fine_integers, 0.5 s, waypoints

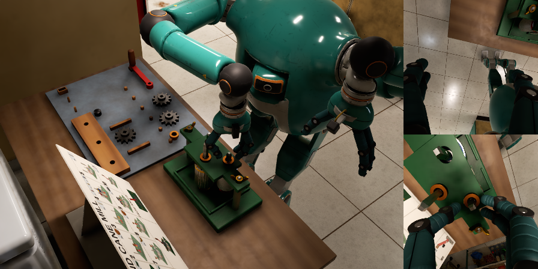R 417 115 182, 0 0 -100, -83 56 0, 31, tips 0 -24 145, 12 24 146, -12 23 147. L 324 333 306, 0 0 -100, 0 -100 0, 126, tips 0 75 145, 12 -74 147, -12 -74 147. Base. Camera 926 521 928, -49 -48 -73, -72 70 2
41715,11487,18156,14736,-27712,11,3075,0,-2439,14544,1151,2368,14635,-1152,2323,14655,32354,33251,30577,31413,48,-4,12610,0,7513,14545,1152,-7405,14655,-1151,-7405,14655,0,0,0

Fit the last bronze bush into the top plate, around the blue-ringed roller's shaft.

38275,4352,23959,14306,-27953,-2,3788,0,-2804,14539,1152,2689,14630,-1151,2730,14651,32344,33249,30562,31414,49,-8,12610,0,7513,14545,1151,-7405,14655,-1152,-7405,14655,1,-1,0
